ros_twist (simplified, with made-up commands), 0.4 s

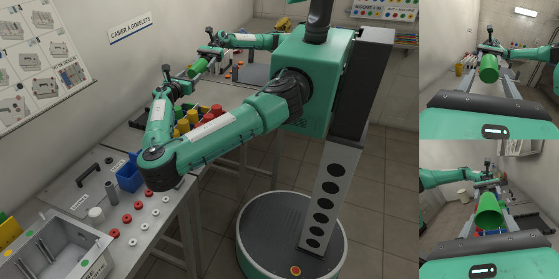R 503 -18 1103, -6 98 -21, 100 6 -1, 58. L 498 78 1104, 5 -100 0, -100 -5 1, 64. Base. Camera -105 993 1618, 40 -68 -61, -88 -48 -4

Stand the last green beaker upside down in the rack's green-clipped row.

right_twist: {linear: {x: 0.000, y: -0.001, z: 0.000}, angular: {x: 0.00, y: 0.00, z: 0.00}}
right_gripper: {position: 0.048}
left_twist: {linear: {x: 0.003, y: -0.053, z: 0.000}, angular: {x: 0.00, y: 0.00, z: 0.00}}
left_gripper: {position: 0.064}
cmd_vel: {linear: {x: 0.000, y: 0.000}, angular: {z: 0.000}}
